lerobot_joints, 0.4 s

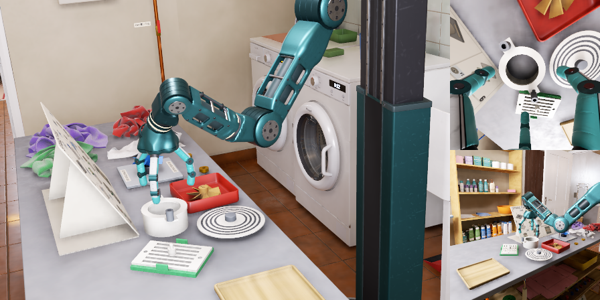R joints -25 34 93 -41 -109 -126, 535 132 937, 0 0 -100, -64 76 0, 119, tips 0 -66 153, 59 34 153, -59 34 152. Torso joints 668. Base. Camera 625 1483 1514, -17 -92 -35, -98 20 -7
{"j1.pos": -24.5, "j2.pos": 33.9, "j3.pos": 93.0, "j4.pos": -40.9, "j5.pos": -108.7, "j6.pos": -125.6, "grip.pos": 80, "thumb_x.pos": 0.0, "thumb_y.pos": -66.3, "thumb_z.pos": 152.8, "index_x.pos": 59.3, "index_y.pos": 34.3, "index_z.pos": 152.9, "middle_x.pos": -58.7, "middle_y.pos": 33.9, "middle_z.pos": 152.3, "t1.pos": 668.1, "forward.pos": 0.0, "left.pos": 0.0, "turn_left.pos": 0.0}

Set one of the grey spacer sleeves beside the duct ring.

{"j1.pos": -30.7, "j2.pos": 37.9, "j3.pos": 86.8, "j4.pos": -42.7, "j5.pos": -110.5, "j6.pos": -120.2, "grip.pos": 59, "thumb_x.pos": 0.0, "thumb_y.pos": -55.4, "thumb_z.pos": 152.1, "index_x.pos": 42.0, "index_y.pos": 24.6, "index_z.pos": 152.2, "middle_x.pos": -40.7, "middle_y.pos": 23.9, "middle_z.pos": 152.3, "t1.pos": 668.0, "forward.pos": 0.0, "left.pos": 0.0, "turn_left.pos": 0.0}
